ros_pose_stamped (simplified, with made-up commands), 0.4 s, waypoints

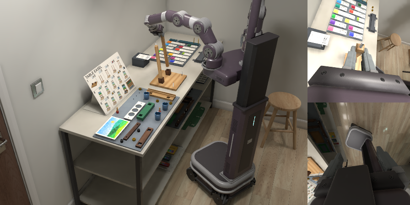R 227 -365 1066, -11 12 -99, -81 -58 2, 94. L 619 174 1153, 25 -67 -70, -85 -50 17, 19. Base. Camera -1256 1584 2112, 68 -48 -56, -58 -81 0
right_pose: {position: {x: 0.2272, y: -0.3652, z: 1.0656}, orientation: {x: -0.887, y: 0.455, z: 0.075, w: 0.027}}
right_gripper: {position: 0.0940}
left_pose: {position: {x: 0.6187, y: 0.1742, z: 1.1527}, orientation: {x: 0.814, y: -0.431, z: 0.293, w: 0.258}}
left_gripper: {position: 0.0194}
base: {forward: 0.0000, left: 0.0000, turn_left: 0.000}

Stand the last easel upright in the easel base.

right_pose: {position: {x: 0.2272, y: -0.3651, z: 1.0656}, orientation: {x: -0.887, y: 0.455, z: 0.075, w: 0.027}}
left_pose: {position: {x: 0.6143, y: 0.1707, z: 1.1443}, orientation: {x: 0.819, y: -0.433, z: 0.282, w: 0.249}}
left_gripper: {position: 0.0000}
base: {forward: -0.0001, left: 0.0001, turn_left: 0.000}
